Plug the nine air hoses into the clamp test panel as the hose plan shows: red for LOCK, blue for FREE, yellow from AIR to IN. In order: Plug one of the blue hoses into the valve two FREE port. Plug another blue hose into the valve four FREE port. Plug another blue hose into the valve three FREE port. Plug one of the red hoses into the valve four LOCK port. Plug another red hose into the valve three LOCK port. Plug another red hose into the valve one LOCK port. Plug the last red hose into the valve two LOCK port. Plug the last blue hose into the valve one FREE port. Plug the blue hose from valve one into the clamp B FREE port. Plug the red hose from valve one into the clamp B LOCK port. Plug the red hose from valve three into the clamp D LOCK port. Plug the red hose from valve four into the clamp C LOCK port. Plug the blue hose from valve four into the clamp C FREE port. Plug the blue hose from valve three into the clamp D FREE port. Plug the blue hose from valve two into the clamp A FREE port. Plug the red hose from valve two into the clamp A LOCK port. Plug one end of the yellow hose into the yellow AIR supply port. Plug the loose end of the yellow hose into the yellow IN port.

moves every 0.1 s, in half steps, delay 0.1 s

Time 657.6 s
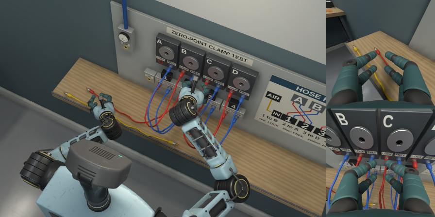C556 R539805476528553580594500467016t519484631i519516631m481517631r481483631e565821386 L442870505466540585593500537017t519517631i519484631m481484631r481517631e394861423

L463534583e544518480
L465526578e538510492
L475524557500500500500e529506499
L484524535e521504498
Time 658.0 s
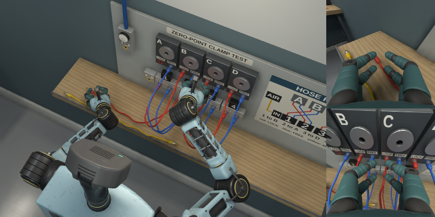C556 R539805476528553580594500467016t519484631i519516631m481517631r481483631e565821386 L436875519466541585593500537017t519517631i519484631m481484631r481517631e400864420

L492524515e517506494
L497520504e516508488
L499514498
hold
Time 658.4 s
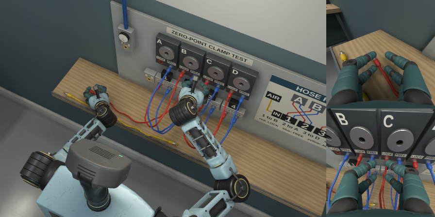C556 R539805476528553580594500467016t519484631i519516631m481517631r481483631e565821386 L435879522466541585593500537017t519517631i519484631m481484631r481517631e403864419

hold
Lt500495500i500505500m500506500r500495500
hold
Lt500495500i500505500
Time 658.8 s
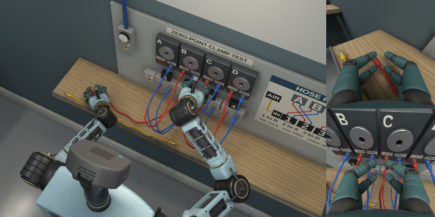C556 R539805476528553580594500467016t519484631i519516631m481517631r481483631e565821386 L435879522466540585593500537013t519515631i519485631m481484632r481515631e403865418

L500504500t500495500i500505500m500507499r500495500
Lt500495500i500505500m500508499r500495500
Lt500495500i500505500m500508499r500495500
Lt500494500i500505500m500508499r500495500
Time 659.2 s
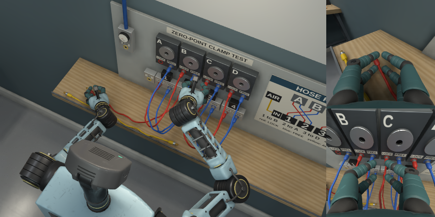C556 R539805476528553580594500467016t519484631i519516631m481517631r481483631e565821386 L435879522466540585593500537001t519508631i519491631m481486633r481510631e403865418

Lt500495500i500505500m500509499r500495500
Lt500494500i500506500m500510498r500494500
Lt500494499i500507499m500511498r500494500
Lm500512497r500493499
